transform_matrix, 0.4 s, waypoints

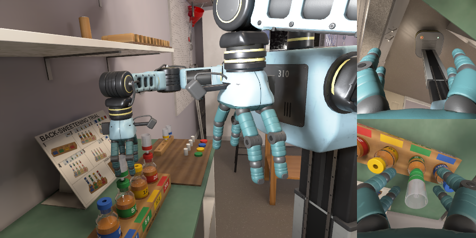R 516 -97 214, 0 0 -100, 20 98 0, 65, tips 18 -41 131, 19 41 131, -19 39 131, -19 -38 131. L 331 202 330, 0 0 -100, 0 -100 0, 112, tips 19 66 131, 19 -66 131, -19 -66 131, -19 66 131. Base. Camera 517 514 485, -24 -94 -25, -96 26 -6
right matrix: -0.980 0.197 0.002 0.516 0.197 0.980 -0.004 -0.097 -0.002 -0.003 -1.000 0.214; gripper: 0.065; thumb: 0.018 -0.041 0.131; index: 0.019 0.041 0.131; middle: -0.019 0.039 0.131; ring: -0.019 -0.038 0.131
left matrix: 1.000 0.000 -0.002 0.331 0.000 -1.000 0.000 0.202 -0.002 0.000 -1.000 0.330; gripper: 0.112; thumb: 0.019 0.066 0.131; index: 0.019 -0.066 0.131; middle: -0.019 -0.066 0.131; ring: -0.019 0.066 0.131
base: 0.000 0.000 0.000

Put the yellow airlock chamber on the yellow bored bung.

right matrix: -0.980 0.197 0.002 0.513 0.197 0.980 -0.004 -0.101 -0.002 -0.003 -1.000 0.242; gripper: 0.066; middle: -0.019 0.040 0.131; ring: -0.019 -0.041 0.131
left matrix: 1.000 0.000 -0.001 0.331 0.000 -1.000 0.000 0.202 -0.001 0.000 -1.000 0.330
